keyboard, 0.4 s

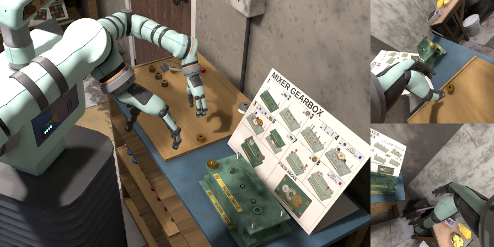R -63 536 590, 0 100 0, 93 0 -37, 81, tips 13 -10 103, 18 89 104, 3 90 105. L 33 873 1083, 0 100 -1, -46 1 89, 43, tips 13 -12 104, 20 -67 105, 5 -68 105. Base. Camera 1848, 0 65 76, 100 0 0

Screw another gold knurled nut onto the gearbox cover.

L> a19 f15 w94
